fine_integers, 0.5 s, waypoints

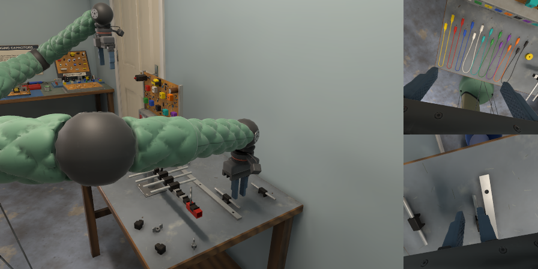R 944 -74 53, 0 0 -100, -92 -40 0, 23. L 491 535 368, 0 0 -100, 47 -88 0, 110. Camera 674 -834 577, 17 91 -38, 98 -17 3
94424,-7365,5304,26271,-17162,39,2277,49087,53503,36806,-30461,-7537,-4,11000

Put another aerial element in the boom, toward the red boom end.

93610,-6429,6435,25253,-18728,5,2219,49132,53536,36774,-30471,-7525,4,11000
